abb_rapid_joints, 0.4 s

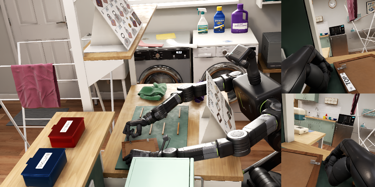R joints 101 4 -80 53 23 -43 94, 828 51 25, 53 42 -74, 85 -27 45, 0, tips 21 44 81, 18 47 124, 6 43 75, -10 40 66, -23 39 60. L joints 107 33 -101 44 -8 18 131, 849 226 25, 46 -58 -67, -82 0 -57, 0, tips 21 -44 80, 17 -46 124, 6 -43 74, -10 -40 66, -22 -39 60. Torso joints 116. Base. Camera 956 1496 975, -14 -89 -43, -98 19 -9
T_ROB_R: MoveAbsJ [100.7,4.5,-80.3,53.4,22.7,-43.1,94.1], vmax, fine, tool0;
T_ROB_R: g_MoveTo 0.0;
T_ROB_R: Set_thumb [21.5,43.8,80.7];
T_ROB_R: Set_index [17.6,47.2,124.4];
T_ROB_R: Set_middle [5.7,43.4,74.9];
T_ROB_R: Set_ring [-9.9,39.9,65.8];
T_ROB_R: Set_little [-22.6,38.9,59.7];
T_ROB_L: MoveAbsJ [106.8,32.9,-100.9,43.8,-7.5,18.2,131.4], vmax, fine, tool0;
T_ROB_L: g_MoveTo 0.0;
T_ROB_L: Set_thumb [20.6,-44.0,80.2];
T_ROB_L: Set_index [17.4,-46.3,124.0];
T_ROB_L: Set_middle [6.3,-43.4,74.0];
T_ROB_L: Set_ring [-10.3,-40.1,66.0];
T_ROB_L: Set_little [-22.4,-38.7,60.1];
Set_torso [115.9];
Set_base [0.0,0.0,0.0];

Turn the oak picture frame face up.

T_ROB_R: MoveAbsJ [100.4,2.1,-80.2,50.4,22.1,-42.5,94.0], vmax, fine, tool0;
T_ROB_R: Set_thumb [21.6,44.2,80.7];
T_ROB_R: Set_index [17.5,48.0,124.9];
T_ROB_R: Set_middle [5.7,43.4,74.8];
T_ROB_R: Set_ring [-9.7,40.1,66.4];
T_ROB_R: Set_little [-22.1,38.5,60.0];
T_ROB_L: MoveAbsJ [106.6,32.6,-101.0,45.8,-7.5,15.7,131.3], vmax, fine, tool0;
T_ROB_L: Set_thumb [20.5,-44.1,80.2];
T_ROB_L: Set_index [16.9,-47.5,124.9];
T_ROB_L: Set_middle [6.3,-43.4,73.9];
T_ROB_L: Set_ring [-9.9,-40.2,66.2];
T_ROB_L: Set_little [-22.4,-38.7,60.0];
Set_base [0.0,-0.1,0.0];
